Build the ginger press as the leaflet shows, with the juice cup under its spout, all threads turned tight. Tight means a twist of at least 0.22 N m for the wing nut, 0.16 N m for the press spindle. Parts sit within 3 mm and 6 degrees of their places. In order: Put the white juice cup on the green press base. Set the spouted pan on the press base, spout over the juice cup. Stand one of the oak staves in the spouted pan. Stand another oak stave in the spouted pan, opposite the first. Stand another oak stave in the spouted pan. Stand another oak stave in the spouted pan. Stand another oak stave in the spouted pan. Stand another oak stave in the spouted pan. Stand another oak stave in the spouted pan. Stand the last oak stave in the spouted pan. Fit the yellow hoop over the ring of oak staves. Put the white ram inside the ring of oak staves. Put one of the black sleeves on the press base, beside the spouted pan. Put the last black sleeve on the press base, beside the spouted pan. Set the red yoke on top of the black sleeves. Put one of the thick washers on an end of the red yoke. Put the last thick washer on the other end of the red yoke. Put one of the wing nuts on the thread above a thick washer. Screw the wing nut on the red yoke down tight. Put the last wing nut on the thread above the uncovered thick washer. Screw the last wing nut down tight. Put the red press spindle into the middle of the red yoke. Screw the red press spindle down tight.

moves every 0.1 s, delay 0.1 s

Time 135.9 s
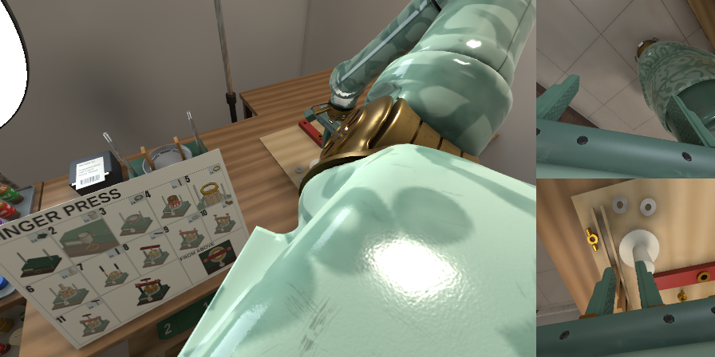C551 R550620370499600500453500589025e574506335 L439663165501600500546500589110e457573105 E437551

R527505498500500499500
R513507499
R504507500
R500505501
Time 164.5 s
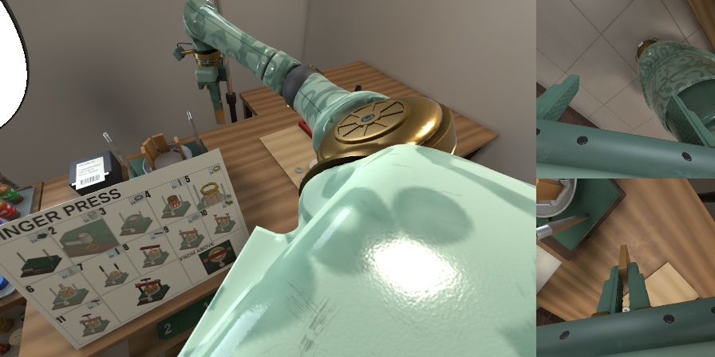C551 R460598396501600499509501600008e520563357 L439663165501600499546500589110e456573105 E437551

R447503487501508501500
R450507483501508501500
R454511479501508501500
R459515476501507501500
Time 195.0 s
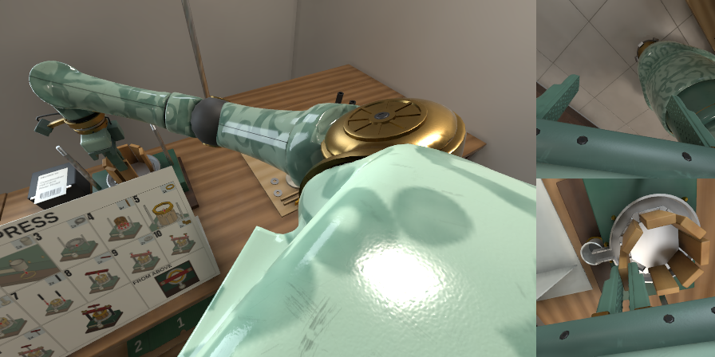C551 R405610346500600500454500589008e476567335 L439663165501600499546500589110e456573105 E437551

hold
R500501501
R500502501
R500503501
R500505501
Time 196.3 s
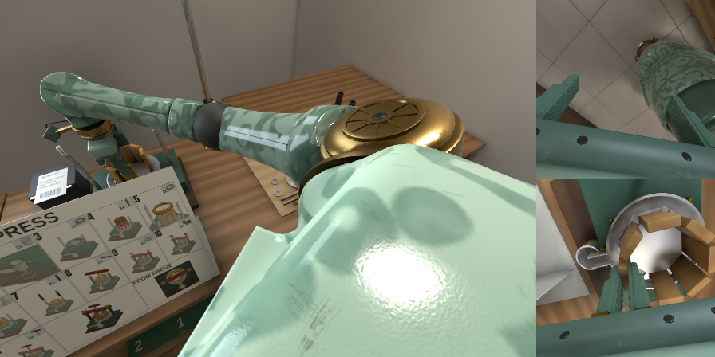C551 R405615346499600500455500589008e477569335 L439663165501600499546500589110e456573105 E437551

R501503500
hold
hold
R500501500
hold
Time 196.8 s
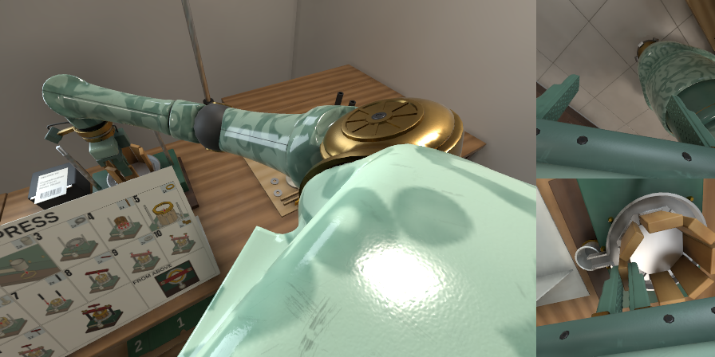C551 R405616346499600500455500589008e477570335 L439663165501600500546500589110e456573105 E437551

R500500500
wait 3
R501500500500500500510
hold
hold
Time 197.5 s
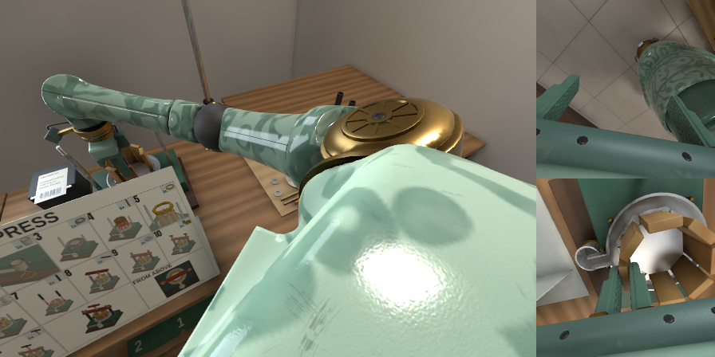C551 R405616346499600500455500589019e477570335 L439663165501600500546500589110e456573105 E437551

R500499500
R500496500
R500489500
R502483501
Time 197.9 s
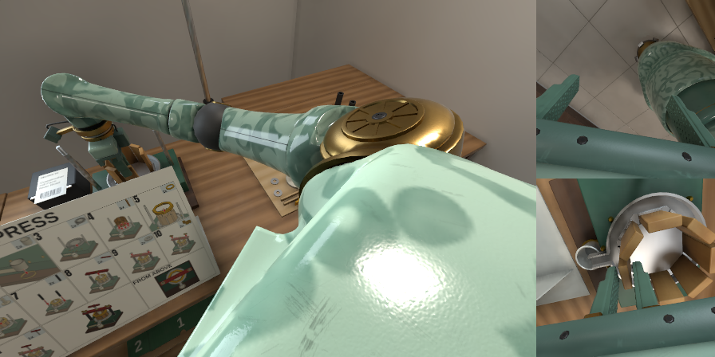C551 R405615346499600500455500589018e477569335 L439663165501600499546500589110e456573105 E437551

R507482502
R517484503
R532487507
R545489511
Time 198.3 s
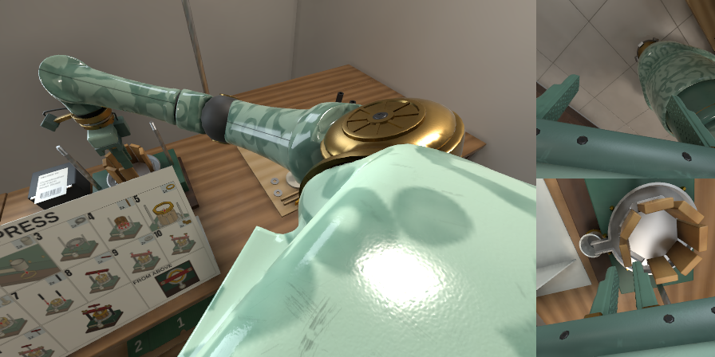C551 R411607347499600500455500589018e480568339 L439663165501600500546500589110e456573105 E437551

R552491512
R554494512
R554496512
R554497512
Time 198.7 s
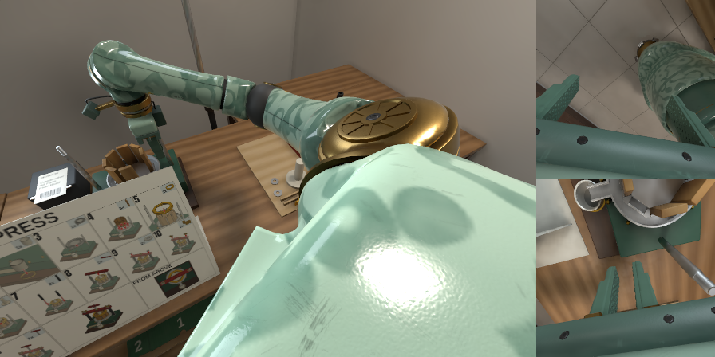C551 R433604353499600500455499589018e501568351 L439663165501600500546500589110e456573105 E437551

R555499512
R555501512500500499507e554493509
R554502512e555491505
R554504512
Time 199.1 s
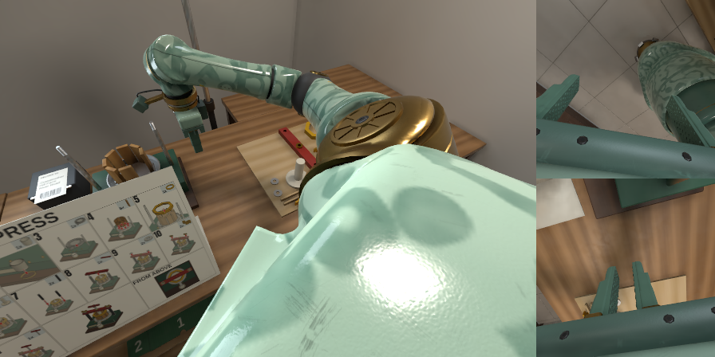C551 R456604358499600501455499589026e525565357 L439663165501600500546500589110e456573105 E437551

R555505512
R555506512
R554506512
R552506512499499499500
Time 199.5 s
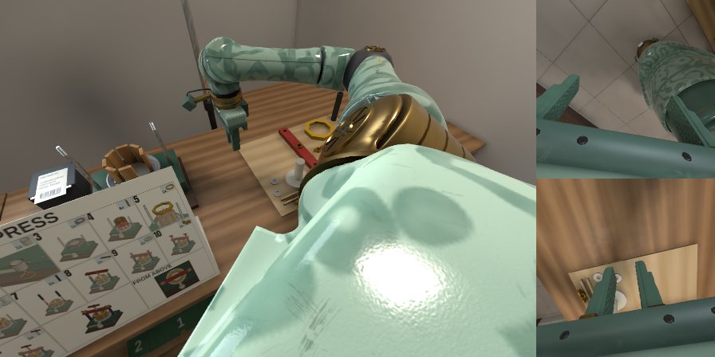C551 R480607363499600500455499589025e550554356 L439663165501600500546500589110e456573105 E437551

R552506512
R553506512500500500500
R553506512
R553507511
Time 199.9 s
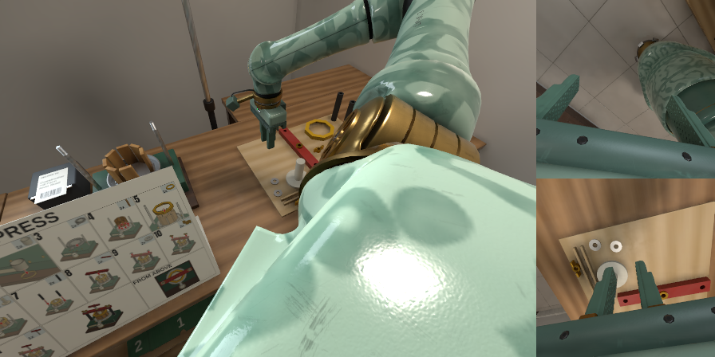C551 R503610368500600500454500589025e564523350 L439663165501600500546500589110e456573105 E437551

R553508511
R553508511
R553508511
R553508511
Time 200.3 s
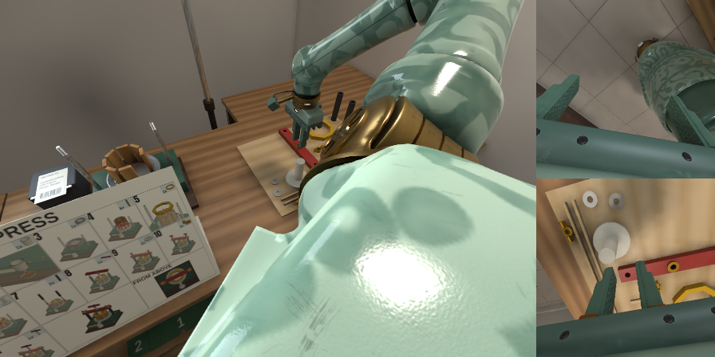C551 R527613372500600500454500589025e571511341 L439663165501600500546500589110e456573105 E437551

R553507511e517499485
R554507511
R554507510
R553506510
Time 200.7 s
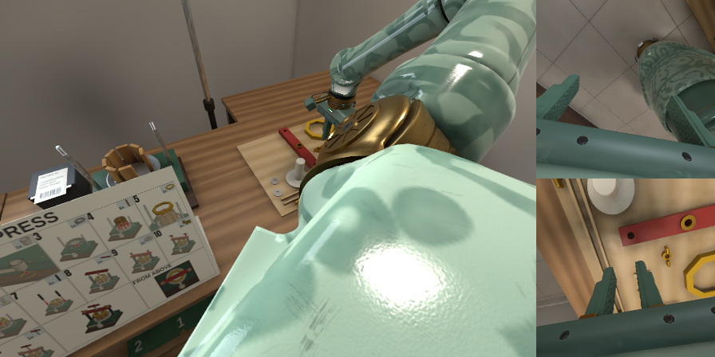C551 R550617377499600500454500589025e578510334 L439663165501600500546500589110e456572105 E437551

R553505511
R553505511
R554505510
R553505510
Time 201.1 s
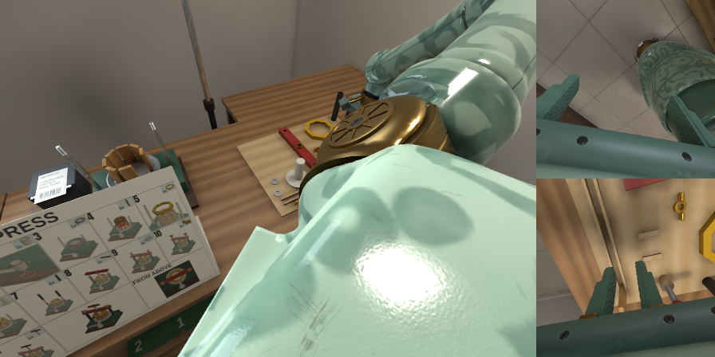C551 R574619382499600500454500589025e584514330 L439663165501600500546500589110e456572105 E437551

R552504510
R546504509
R533504507
R519505505
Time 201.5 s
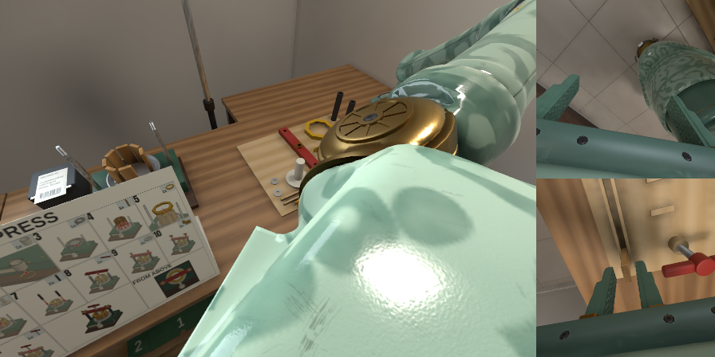C551 R595621386499600500454500589025e589522328 L439663165501600500546500589110e456572105 E437551

R508507502
R502507500
hold
hold
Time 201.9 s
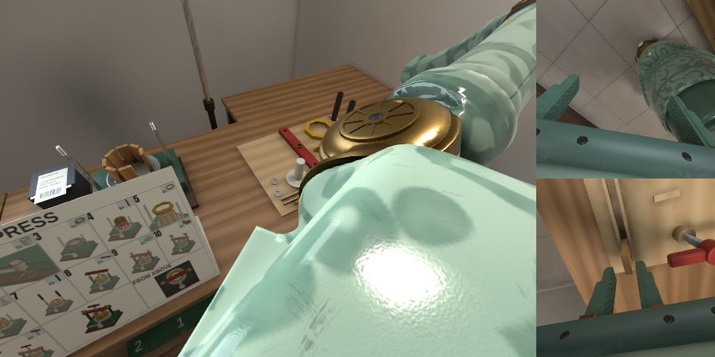C551 R598624386500600500454500589025e589526328 L439663165501600499546500589110e456572105 E437551

hold
R499505501
R499511501
R499516501
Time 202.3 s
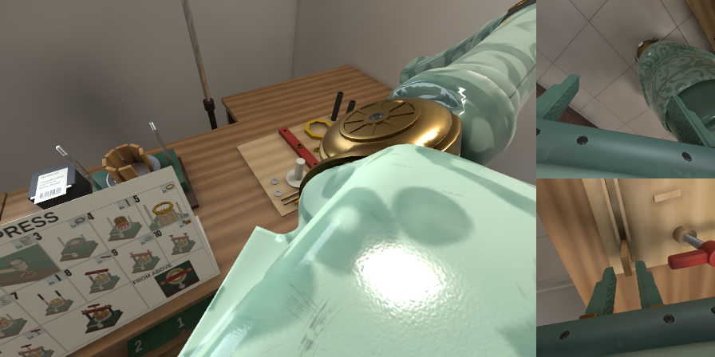C551 R598626387500600500454500589025e589527329 L439663165501600500546500589110e456572105 E437551

R500517501
R500513500
R500508500
R500504500
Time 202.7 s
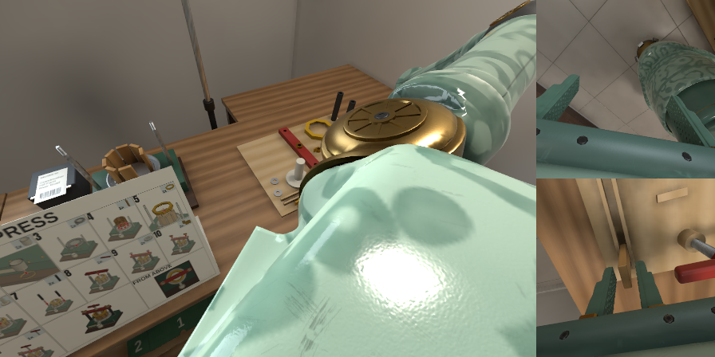C551 R598632387500600500454500589025e588531331 L439663165501600500546500589110e456572105 E437551

hold
hold
R500500499500500500474
hold
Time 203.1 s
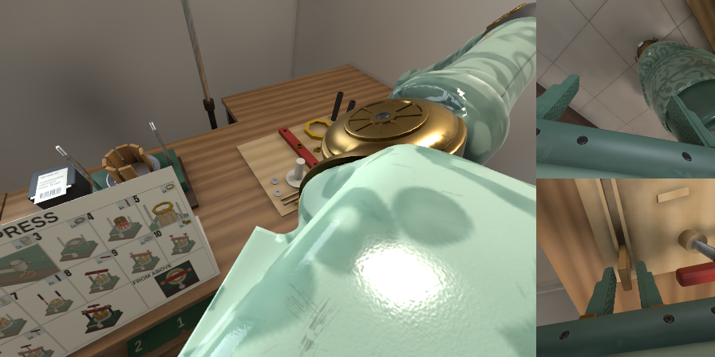C551 R598633387500600500454500589020e588532331 L439663165501600499546500589110e456572105 E437551

hold
hold
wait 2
R500492500
R498486500
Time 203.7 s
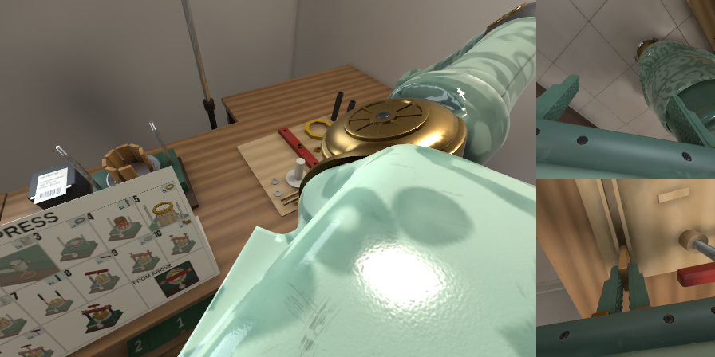C551 R598633387500600500454500589008e588532331 L439663165501600499546500589110e456572105 E437551

R490485499500498500500
R480485499500496500500
R465485499500495500500
R453486497499495500500
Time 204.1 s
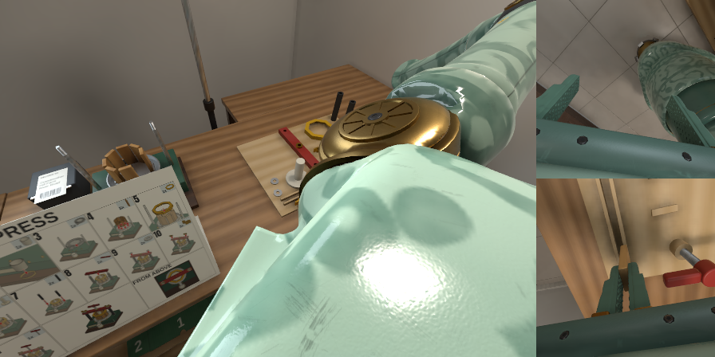C551 R591626387500600500450500587008e588527330 L439663165501600499546500589110e456572105 E437551

R448486496499494500500
R446487495500494501500
R446487494500494501500
R446488494500494501500
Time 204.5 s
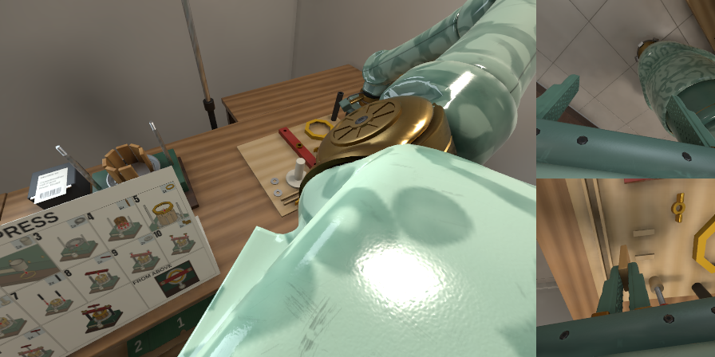C551 R569620385500600500443500582008e585519331 L439663165501600499546500589110e456572105 E437551

R445489493500494500500
R445490493500494500500
R446491492500494501500
R446491491499493501500
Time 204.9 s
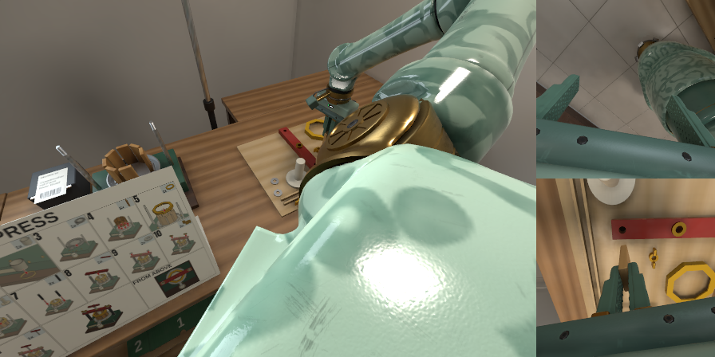C551 R545615382501600500436500577008e579515335 L439663165501600499546500589110e456572105 E437551

R446491491499493501500
R446492491500494500500
R446493490500494500500
R446494489500494501500
